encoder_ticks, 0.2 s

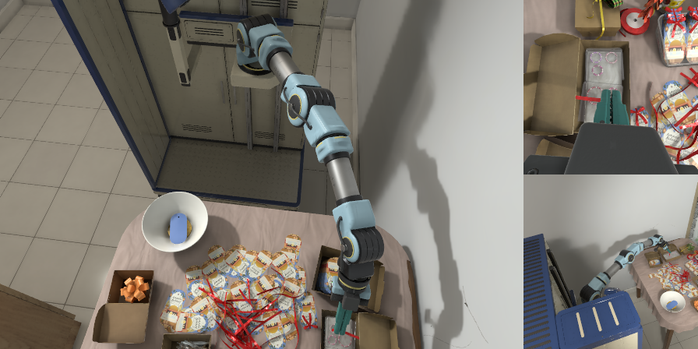R joints 61 75 -22 29 5 47 30, 466 -953 105, -3 -55 -83, -100 5 0, 1. Torso joints 582. Camera 297 -1105 1003, -7 53 -85, 99 13 0
2738,2906,1800,2376,2110,2583,2385,1,582

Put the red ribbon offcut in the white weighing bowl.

2737,2825,1814,2499,2115,2544,2348,0,582
